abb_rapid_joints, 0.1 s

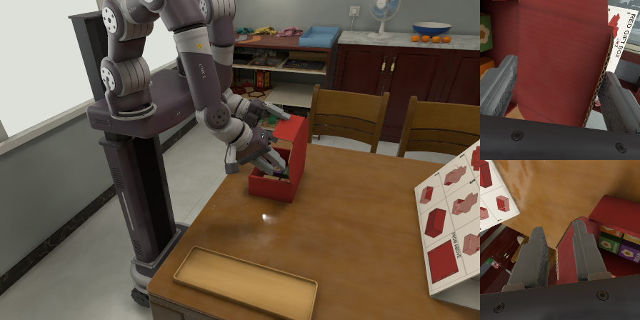R joints 18 24 29 111 -69 -35 -42, 492 -202 988, 56 38 -73, -79 -1 -61, 29. L joints -40 27 51 111 39 -74 -85, 441 47 975, 92 2 -39, 39 -2 92, 85. Torso joints 771. Base. Camera 660 -858 1432, -32 79 -53, 93 36 -3
T_ROB_R: MoveAbsJ [17.5,24.2,29.3,110.8,-68.6,-34.8,-42.4], vmax, fine, tool0;
T_ROB_R: g_MoveTo 29.0;
T_ROB_L: MoveAbsJ [-39.7,26.6,51.4,111.0,38.9,-74.1,-85.4], vmax, fine, tool0;
T_ROB_L: g_MoveTo 85.5;
Set_torso [770.6];
Set_base [0.0,0.0,0.0];

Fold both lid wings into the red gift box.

T_ROB_R: MoveAbsJ [17.5,24.1,29.4,110.8,-68.5,-34.8,-42.4], vmax, fine, tool0;
T_ROB_L: MoveAbsJ [-34.5,17.2,45.9,118.8,35.0,-63.7,-90.0], vmax, fine, tool0;
T_ROB_L: g_MoveTo 80.5;
Set_base [-0.1,0.1,0.0];
